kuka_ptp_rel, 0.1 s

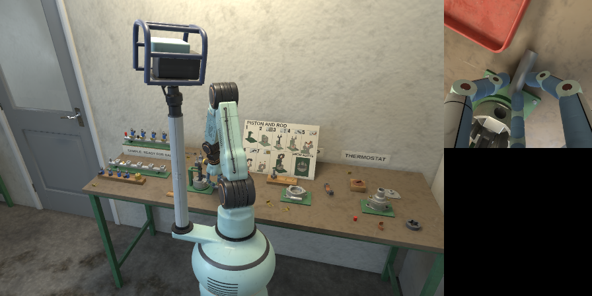R joints -32 22 130 -32 17 -117, 337 195 44, 16 -1 -99, -99 2 -16, 24, tips 0 -21 147, 18 9 147, -18 9 147. Torso joints 296. Base. Camera -926 -234 996, 83 26 -49, 28 -96 -3

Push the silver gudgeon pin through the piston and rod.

PTP_REL {A1 0.68, A2 0.56, A3 -1.22, A4 3.40, A5 0.90, A6 -3.98}
GRIP(51.9)
SET_thumb({thumb_x 0.0, thumb_y -1.0, thumb_z 0.1})
